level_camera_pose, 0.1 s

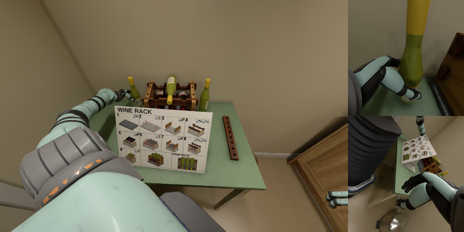R 467 448 56, 0 100 1, -82 -1 57, 28, tips 13 19 104, 19 60 105, 5 59 106. L -271 549 688, 71 68 19, 26 -1 -96, 68, tips 13 1 105, 20 -80 106, 6 -79 106. Base. Head 42 46. Camera 639, -1 73 68, 100 2 0
R617612264500600501418499557028t500500500i500500500m500500500 L432637422571568519526499404068t500500500i500500500m500500500 B500500500 E500500

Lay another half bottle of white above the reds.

Rm499501500 L432637422571568519526499404062t499497500i500502500m500504500
